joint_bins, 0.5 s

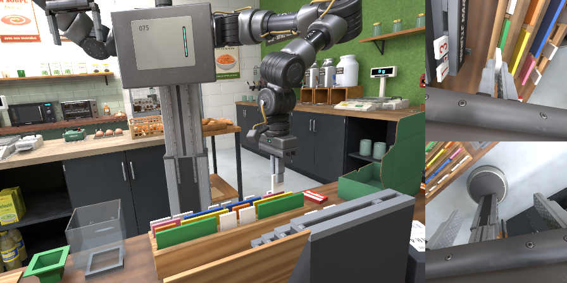R joints 138 35 -91 138 -76 45 -161, 332 -198 599, 0 0 -100, 0 -100 0, 110. L joints 83 46 -118 111 -60 -16 84, 421 329 184, -1 0 -100, -93 -38 0, 7. Torso joints 931. Base. Camera 1046 184 447, -97 -4 -23, -2 100 -8

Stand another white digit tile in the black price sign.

129 128 128 127 128 129 128 255 127 102 128 46 137 168 83 0 127 128 128 128
